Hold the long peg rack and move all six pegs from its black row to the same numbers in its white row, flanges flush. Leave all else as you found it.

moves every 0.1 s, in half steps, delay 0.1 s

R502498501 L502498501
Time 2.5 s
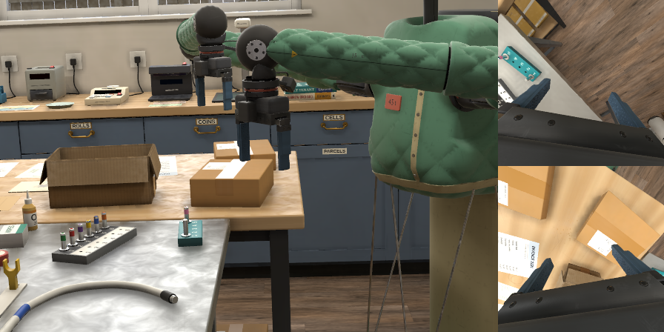C512 R474576787500600500560500420110e460540911 L504583635500600500560500420110e629544626

Re497496492
Re502480496
Re504470495
R504494500e506464496 L504496500
Re507462494
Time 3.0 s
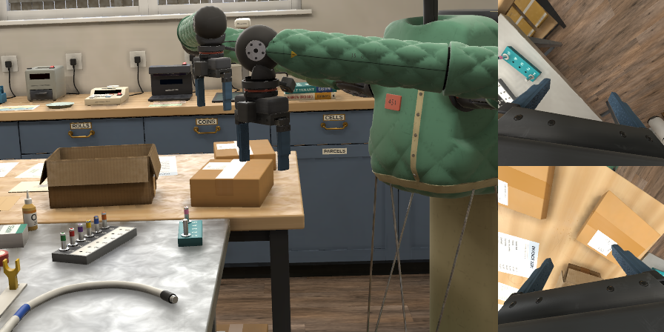C512 R474577787500600500560500420110e461537912 L503583635500600500560500420110e629544626

Re507462494
Re507464494
Re507464494
Re508464493
Re509460491
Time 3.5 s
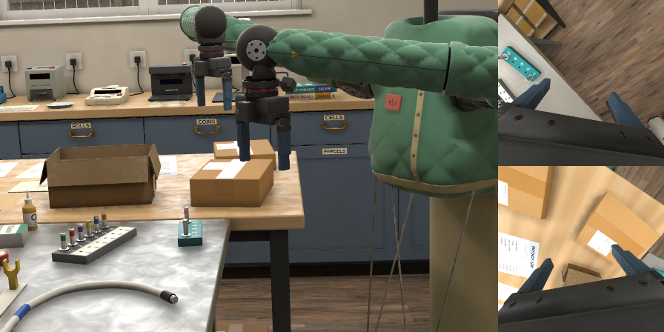C512 R474576787500600500560500420110e464527913 L504583635500600500560500420110e629545626

Re509460491
Re509462491
hold
hold
R502498501
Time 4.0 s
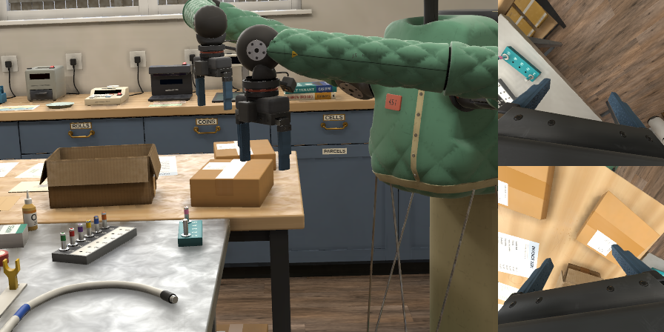C512 R474576787500600500560500420110e468518914 L504583635500600500560500420110e629544626

hold
hold
hold
R494500480499514502500 L491498500500508500500
R482502457497530501500 L478500501501516503500
R468506431493548501500e479472429 L462502501503526503500
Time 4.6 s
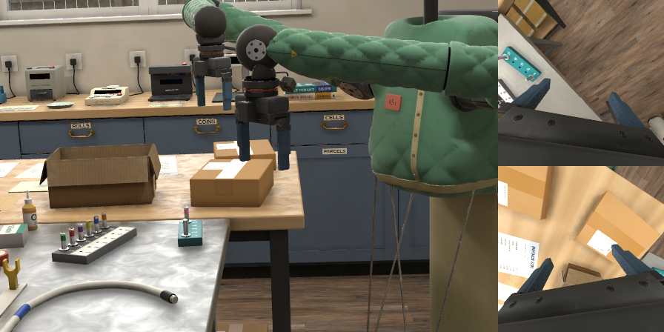C512 R474576786500600500557500418110e467518912 L503583635500600500559500419110e628545627

R460508414490562502500e478466418 L452502500503532503500
R453506400488570501500e477466406 L442500502503540503500
R452506397487572501500e476474403 L436502502504542506500
R451508395485574500500e477480404 L430504504506546507500
R452508393480574500500e479484405 L429502503505548509500
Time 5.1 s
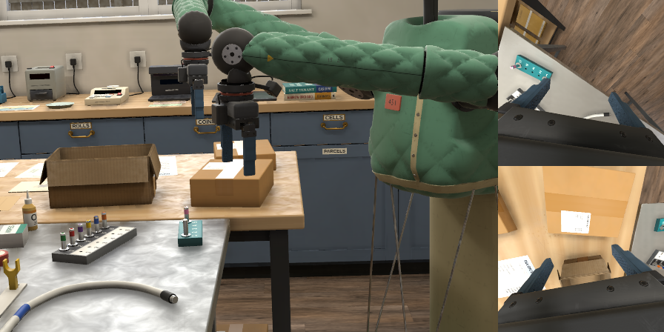C512 R463579764498600493507493401110e463510894 L489584635498600503532504405110e617546629

R451508395478572499500e482492409 L429502503504548511500
R451508395477572496500e483496411 L429500503505546513500
R449508394474572495500e483502411 L429504503505544513500
R448508391470570493500e485504412 L427504502505546513500
R449508394469568490500e486510415 L427506502506544516500
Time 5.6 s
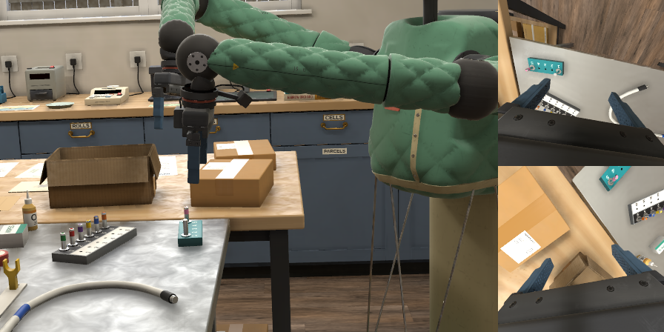C512 R449582733492597477440477423110e459506869 L468586635491599512485510402110e597550636

R448508391467568490500e487514413 L426510504507544519500
R450508392465566486500e487518413 L427520502506544520500
R450508392463564485500 L427526502504544521500
R449516394460562482500 L429534501504542521500
R449526394458560481500 L431540502505540522500
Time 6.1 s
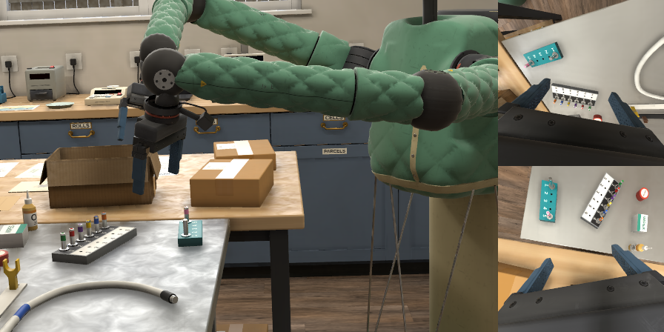C512 R437585707485590459408472472110e458507854 L450590634483596521450510414110e585555642

R451544399457556478500e487548413 L440544501504534521500
R455558401455554478500 L447544505504530520500
R461566416459546479500 L462538502503524517500
R471564434466536483500 L472534503501516513500
R480552456478520490500 L484524502499508508500
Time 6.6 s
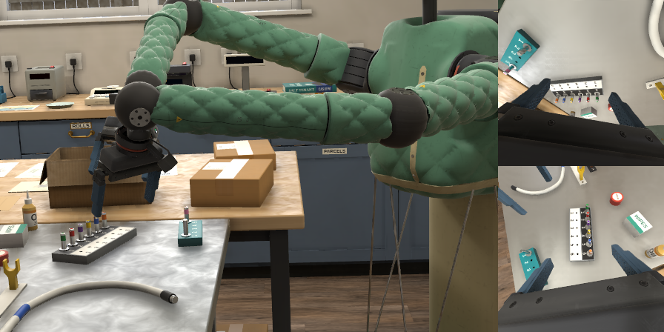C512 R425598681477576439404492526110e456516835 L434602634475591532425503434110e571564651

R490538474 L490518502
R494520489
R502506496498500499500 L500500504500500500500
Re498518479
hold
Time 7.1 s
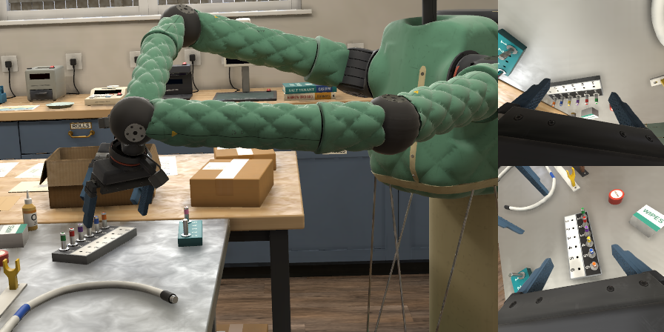C512 R421608674475571434406500535110e455523829 L431607634473591532422500437110e569566653

hold
hold
hold
R504494502
R505492504
hold
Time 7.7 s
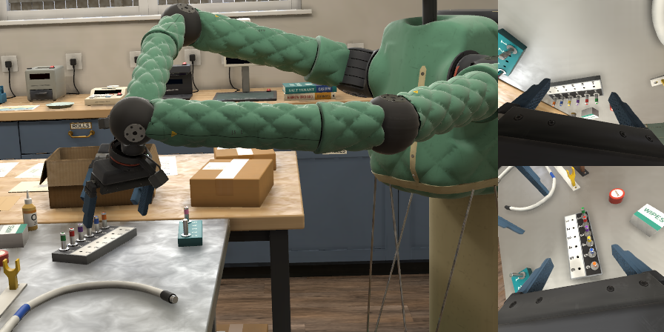C512 R421608674475571434406500535110e455522828 L431607634473591533422500437110e568566653

hold
R504498500
hold
R504506500
R506526501e492540479
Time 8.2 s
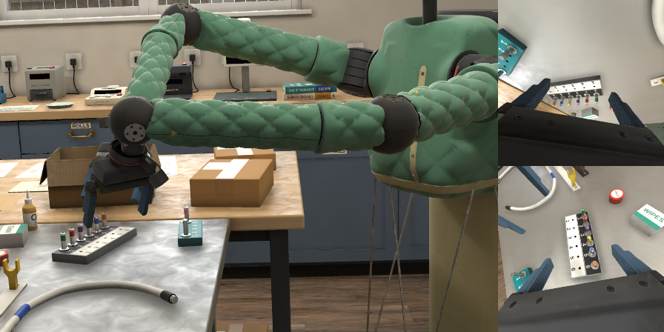C512 R422607674475571434406500535110e455522828 L431607634473591533422500437110e568566653

R507544499500502500500e484566482
R503554493e483578475
R499554488e489568466
R498548486
R499538488499500502490
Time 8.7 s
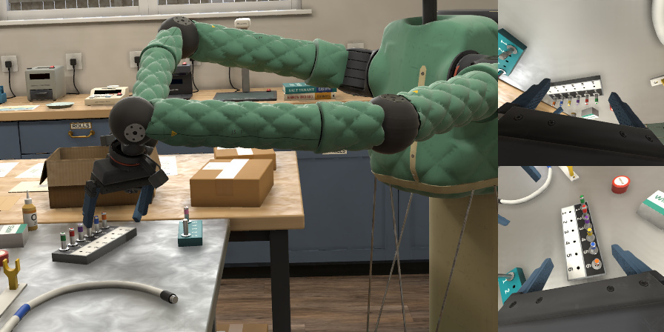C512 R422618672475571434407501536110e453531826 L431607634473591533422500437110e568566653

R501528492
R502516496
hold
R502500501
R501498503500502500460
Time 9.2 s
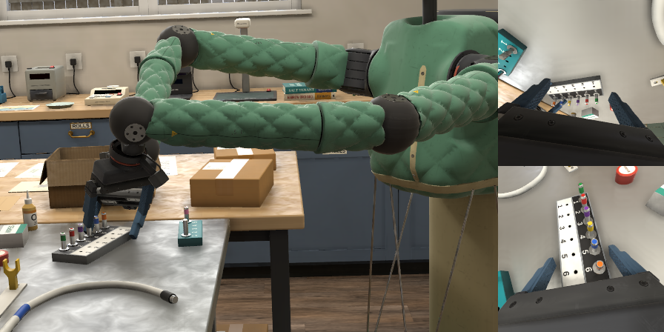C512 R421625670474570434407500536100e453536823 L431607634473591533422500437110e568566653

R504498502500502500460
R504498502500500500460
R504498502500500500490
R504498502500500500490
R504498502500500500490
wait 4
R516498498502484501500 L502500501500500500460
R527498494502470501500 L500506500500500500460
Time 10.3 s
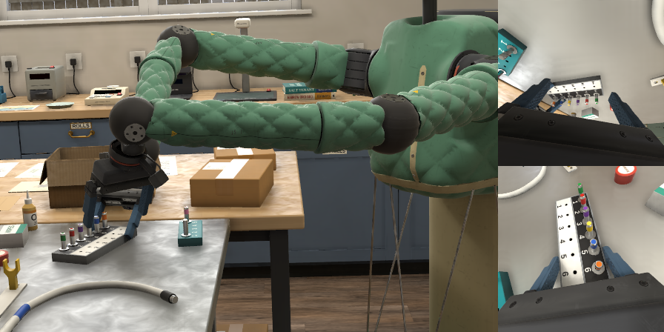C512 R421625670474570434407500537080e453536823 L431607634473591533422500437110e568566653

R532498492502464501500 L500510500500500500460
R530498492500464500500 L500510500500500500460
R531498490500462500500 L502510501500500500460
R529498489500464500500 L502510501500500500462
R530498487500464500500 L502508501
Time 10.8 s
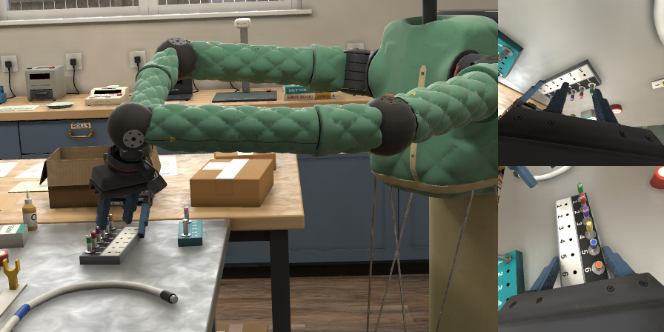C512 R428625668495571430400500507080e450547827 L430609634474591533422500437035e567568654

R527498488500468500500 L502506501
R521502492500478500500
R511508496 Le470498528
R505508498502500501500 L504496502
R505508498502500501500
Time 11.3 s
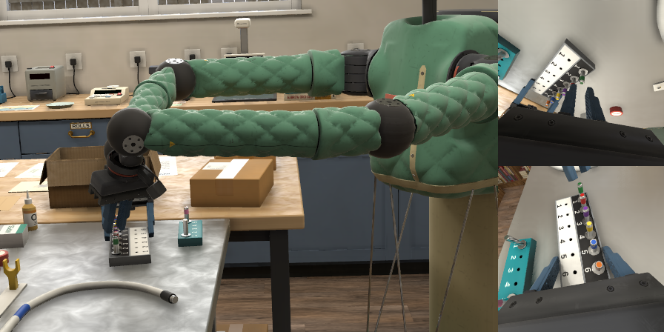C512 R432625666511571430401500485080e449559827 L430612634474591533422500437018e567568655

hold
hold
hold
hold
L504494500
L506494501
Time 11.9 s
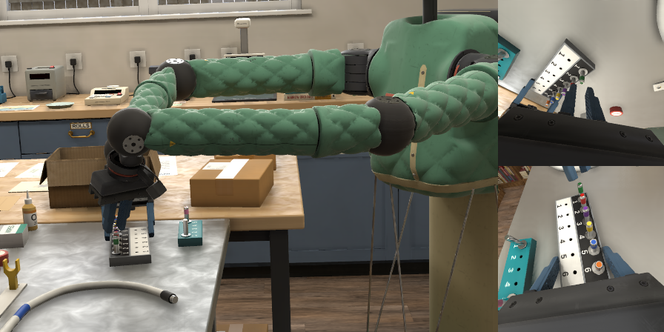C512 R432625666511571430401500485080e449559827 L430612634474591533422500437018e566568655

L506494501
hold
hold
L503510503
L504522506499502502500
L505536504
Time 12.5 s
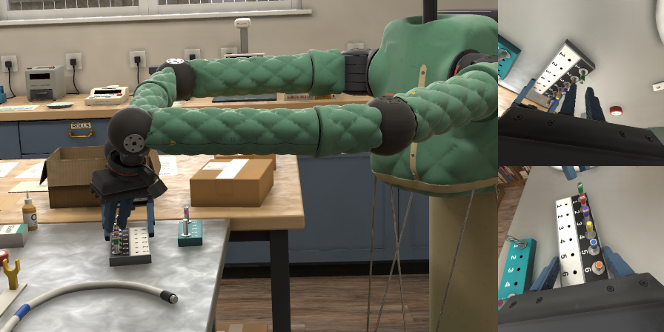C512 R432625666511571430401500485080e449559827 L431612634474591533422500437018e567568655

L504538502
L504530502
R503508497 L504516502
L504506502
hold
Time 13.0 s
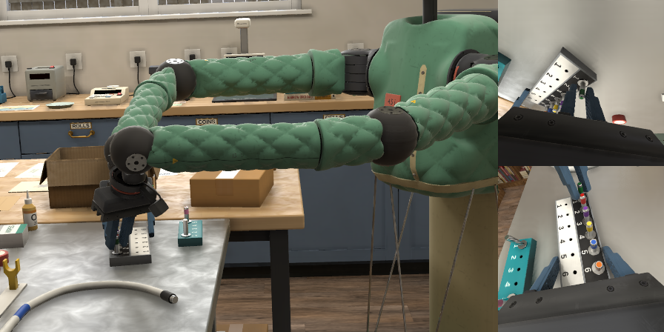C512 R432625666511571430401500485080e449559827 L431620635473591533422499438018e568573654

hold
L503496499500500500482
hold
hold
hold
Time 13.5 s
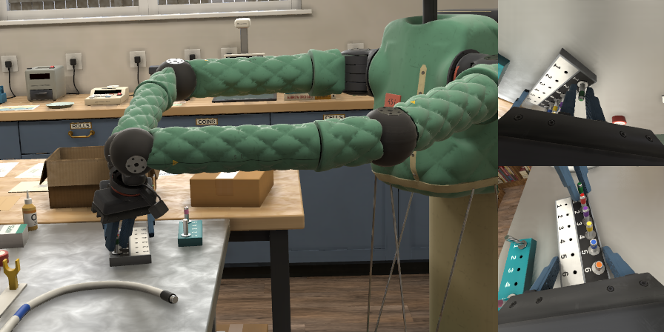C512 R433625666511571430401500485080e449559827 L431621634473591533422499438010e567573655

hold
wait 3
L504488502
L504478502
L504466502
L508464501
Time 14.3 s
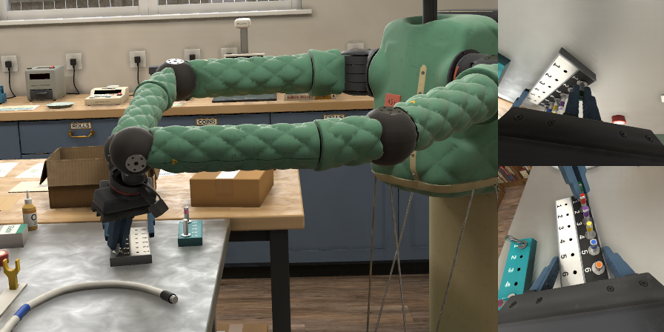C512 R433625666511571430401500485080e449559827 L431620634474591533422500438008e567573655

L527476503e502494496
L546490505
L552498506
R505508498 L541504506
L523506504
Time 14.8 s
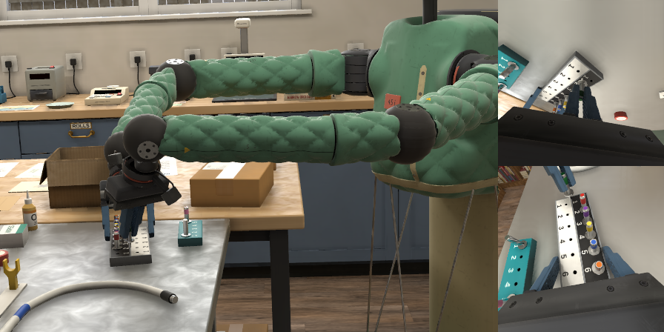C512 R433625666511571430401500485080e449560827 L438615635473591532422499438008e577571647

R503508499 L510504502
hold
hold
L502498501
hold
L502498501
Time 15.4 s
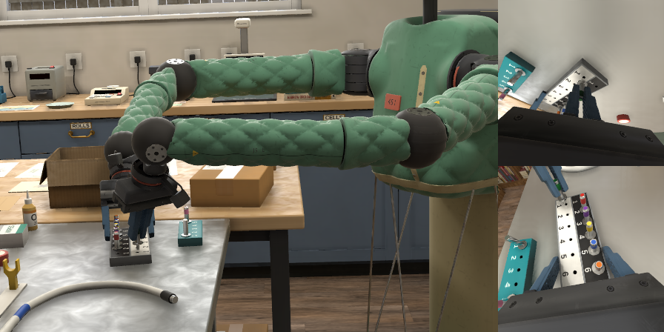C512 R433625666511571430401500485080e449559827 L440617636473591533422500438008e580573645

hold
hold
L501498503
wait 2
L502496501
hold
L500496500
L500500500
L500502500
L500506500
L502506501
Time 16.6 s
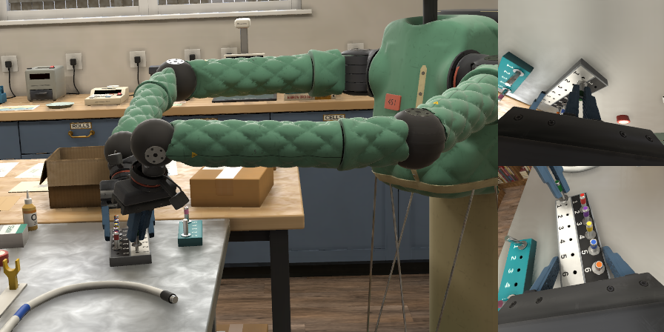C512 R433625666511571430401500485080e449559827 L440617636473591533422500438008e579573646

hold
hold
hold
L501504503
L501512503
L501516503
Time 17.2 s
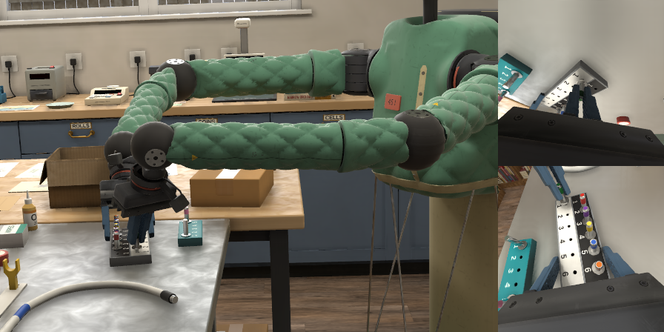C512 R433625666511571430401500485080e449560827 L440619635473591533422500438008e579574646

L501516503
L501514503
hold
hold
L503508503500500500510
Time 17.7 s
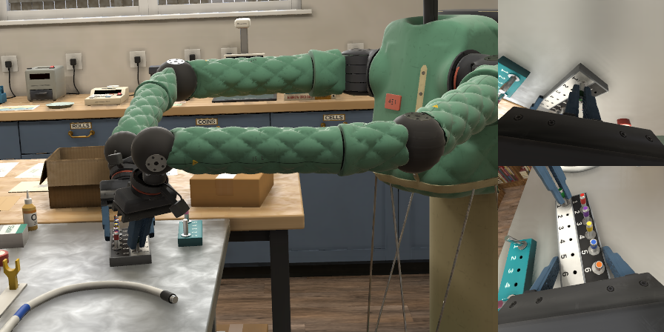C512 R433625666511571430401500485080e449560827 L440621635473591533422500438008e579575646

hold
hold
L502496501
L502478501
L501446503e478474514
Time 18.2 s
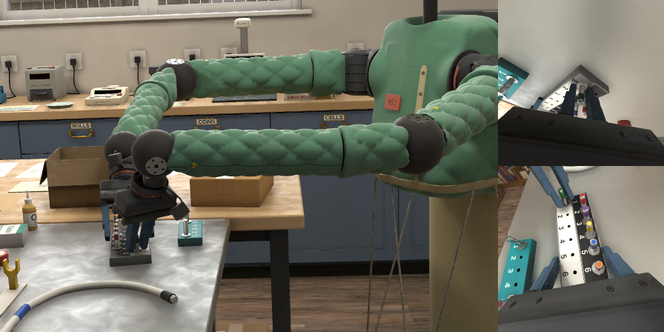C512 R433626666511571430401500485080e449560827 L440622636473591533422500438018e579576646

L490430508
L474446519
L460478530
L452498533
L462522527
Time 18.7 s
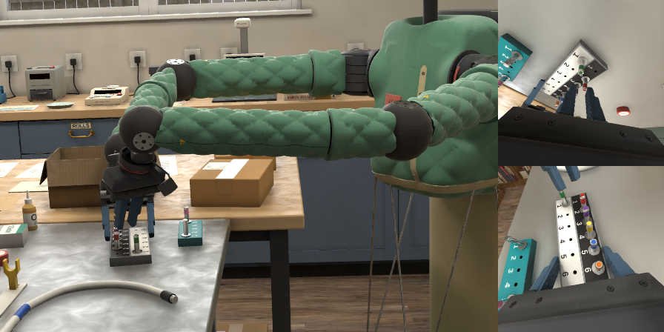C512 R433626666511571430401500485080e449560827 L433611640473591533422500438018e574569649

L480544515
L496548505
R504508500 L502532501
L504514500
hold
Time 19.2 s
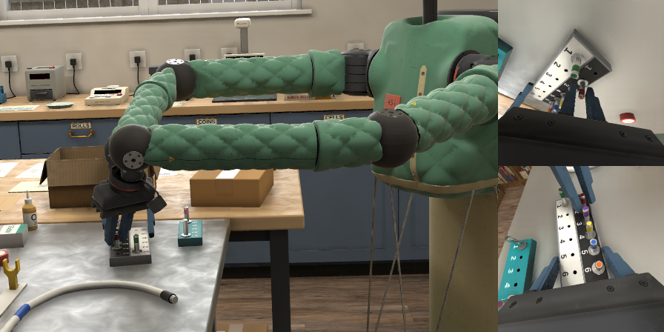C512 R433626666511571430401500485080e449559827 L429621642474591533422500438018e568574654

L504498502
hold
L502496501500498500482
hold
L503498499500500500500
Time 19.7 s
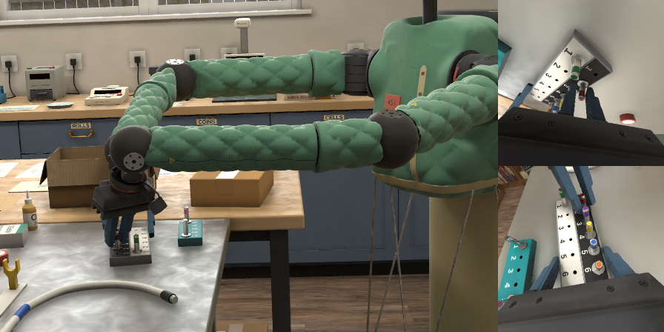C512 R433626666511571430401500485080e449560827 L429621642473591533422500437013e568574654

L504498502
hold
hold
L504488502e473492521
L504478502
L503468503
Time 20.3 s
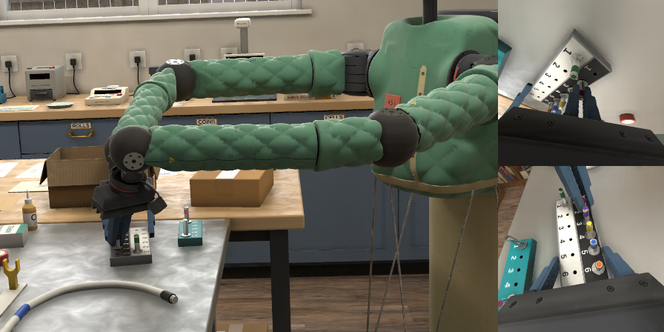C512 R433626666511571430401500485080e449560827 L429620642473591533422500437008e568574654

L505466502
L524476504
L544490505
L549500504
L540506505
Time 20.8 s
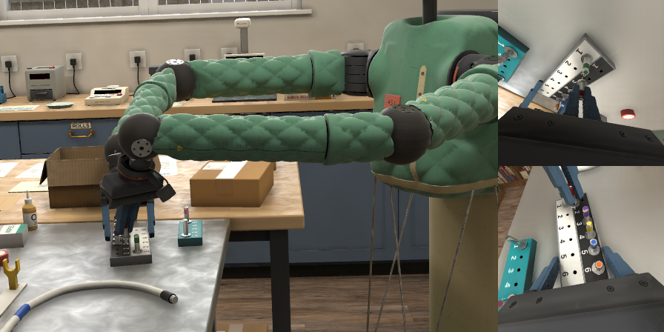C512 R433626666511571430401500485080e449560827 L435615643473591532422499437008e573571650

L524508504
L510508502
R502508501 L502508501
L501508503
hold
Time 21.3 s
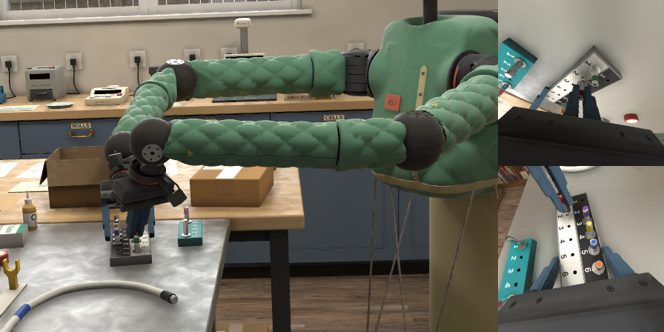C512 R433626666511571430401500485080e449560827 L438618643473591533422500437008e579574646

L502502501
hold
hold
R503508499 L502504501
L502512501
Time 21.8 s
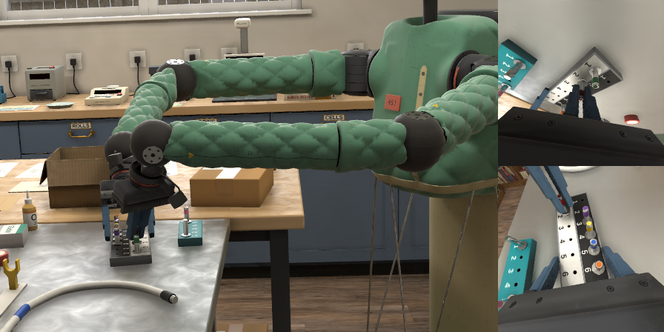C512 R433626666511571430401500485080e449560827 L438619644473591533422500438008e579575646

L502516501
L502516501
L502516501
Le480506515
hold
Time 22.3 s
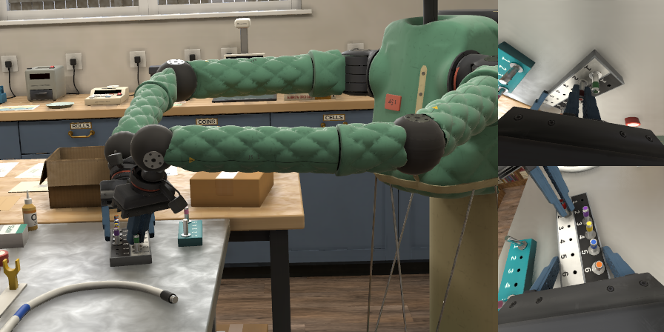C512 R433626666511571430401500485080e449560827 L438621644473590533422500438008e579576646

hold
L502508501500500500510
hold
hold
hold
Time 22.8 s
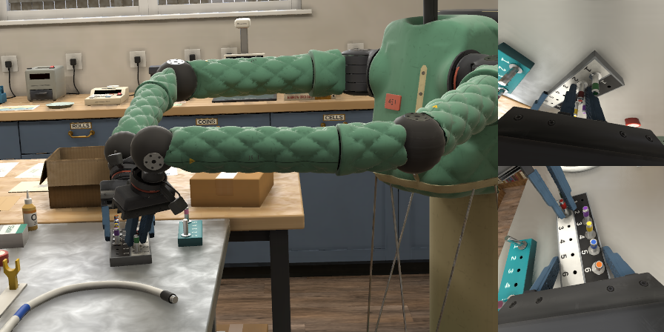C512 R433626666511571430401500485080e449560827 L438622643473590533422500438018e579575646

L503492503
L501464503
L498434505
L483434514
L468460523
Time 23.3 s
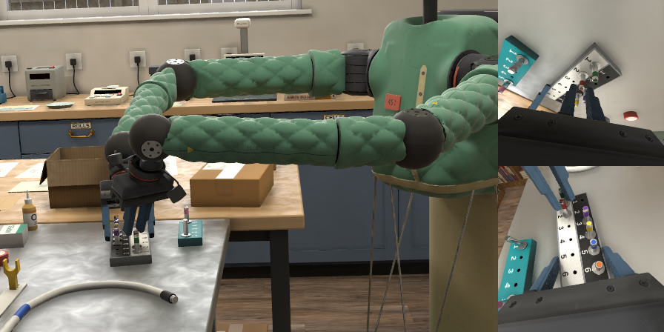C512 R433626665511571430401500485080e449560827 L438614644473590533422500438018e579573646

R502508501 L456490529e430492552
L457508527e437498553
L472532518
L488550508
R504508500 L499544502
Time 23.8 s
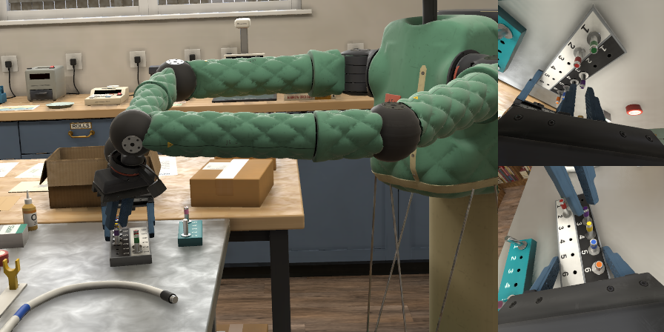C512 R433626665511571430401500485080e449560826 L428616649473590533422500438018e569571653

L504522502
L504506502
hold
hold
R502508501 L502496501500500500482
hold
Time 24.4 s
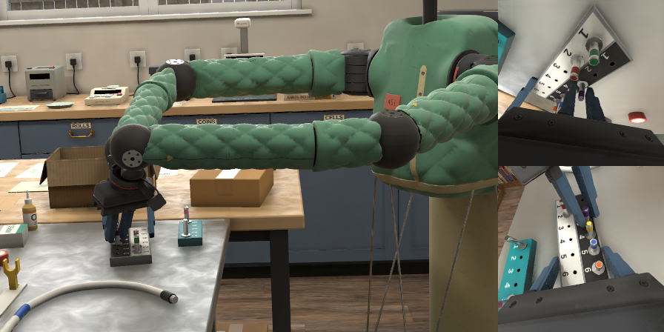C512 R433626665511571430401500485080e449560827 L428621650473590533422500438018e569574654

hold
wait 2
L504498500
hold
hold
L504488502
